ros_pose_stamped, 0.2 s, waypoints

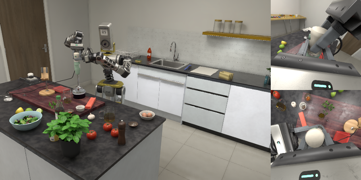R 517 -107 407, 39 6 -92, 15 -99 0, 44. L 515 -106 397, 15 -98 -15, -99 -15 1, 44. Base. Camera 2198 851 831, -91 -22 -36, -25 97 3
right_pose: {position: {x: 0.5171, y: -0.1070, z: 0.4068}, orientation: {x: -0.976, y: -0.074, z: -0.202, w: 0.017}}
right_gripper: {position: 0.0441}
left_pose: {position: {x: 0.5148, y: -0.1064, z: 0.3965}, orientation: {x: 0.577, y: -0.494, z: 0.491, w: 0.426}}
left_gripper: {position: 0.0445}
base: {forward: 0.0000, left: 0.0000, turn_left: 0.000}

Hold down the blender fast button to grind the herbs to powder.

right_pose: {position: {x: 0.5164, y: -0.1065, z: 0.4033}, orientation: {x: -0.976, y: -0.074, z: -0.203, w: 0.018}}
right_gripper: {position: 0.0340}
left_pose: {position: {x: 0.5167, y: -0.1061, z: 0.3994}, orientation: {x: 0.577, y: -0.492, z: 0.496, w: 0.423}}
left_gripper: {position: 0.0349}
